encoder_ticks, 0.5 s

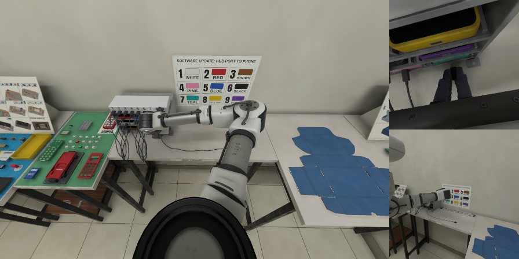R joints 33 93 -104 118 55 -76 94, 738 174 37, 50 -2 -87, -2 -100 1, 11. Torso joints 652. Base. Head 0 49. Camera 248 0 621, 66 0 -75, 0 -100 0
2420,3103,859,3385,2671,1178,3115,11,652,0,0,2048,2047,2602

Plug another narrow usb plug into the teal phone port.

2417,3102,861,3375,2673,1181,3107,0,652,0,0,2048,2046,2602
